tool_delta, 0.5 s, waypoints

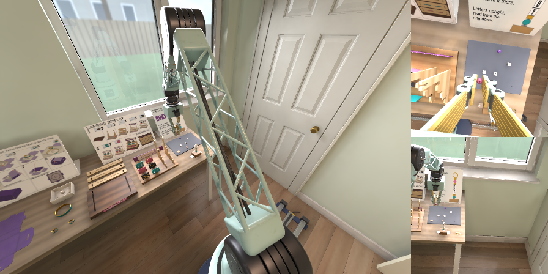R -228 626 889, -1 100 2, 78 0 62, 14. Base. Camera 790, 0 60 80, 100 0 0

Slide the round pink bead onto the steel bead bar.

R374555483500498500486 B500500500
